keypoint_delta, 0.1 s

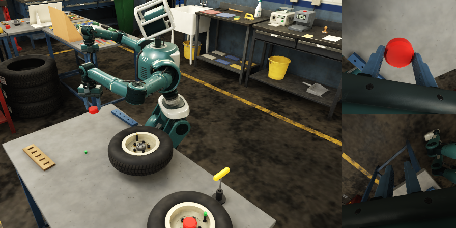R -530 679 1766, 0 100 -1, 97 0 23, 20. L -394 716 1214, 0 100 0, -100 0 10, 50. Base. Camera 922, 0 53 85, 100 -1 0

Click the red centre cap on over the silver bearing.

R501500500499499500499499500 L500500500510500499491500501 B507505561
